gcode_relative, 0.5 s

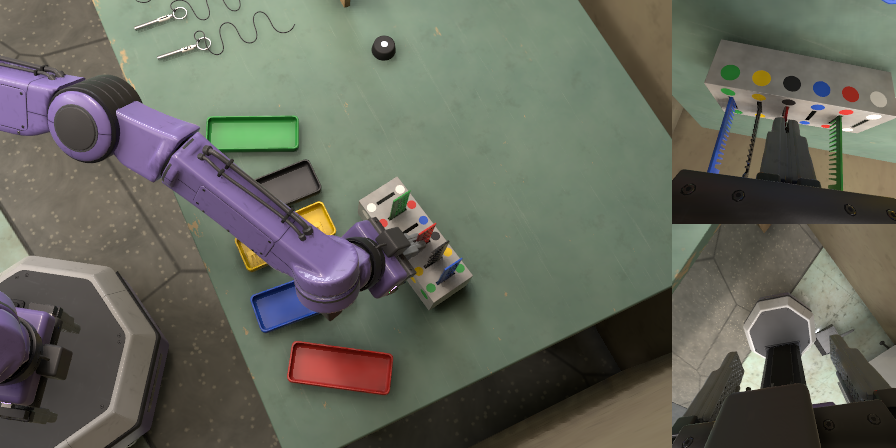R 357 -85 216, 0 0 -100, 0 -100 0, 94. L 767 172 90, 52 48 -71, -67 74 0, 2. Camera 694 -160 1098, -4 33 -94, 99 15 1

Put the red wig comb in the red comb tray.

T2 G91 G1 X-1.7 Y-0.5 Z50.5 A-0.5 B-0.3 C0.5 S0.0
